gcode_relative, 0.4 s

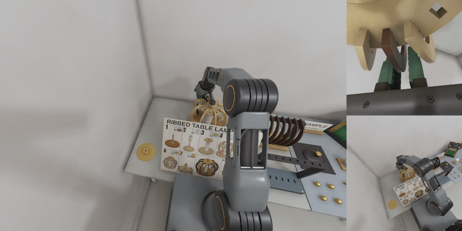R 624 114 174, 22 16 -96, -60 80 0, 15. Base. Camera 14 179 737, 61 10 -79, 17 -99 0

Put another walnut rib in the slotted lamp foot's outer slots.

G91 G1 X0.0 Y0.4 Z20.4
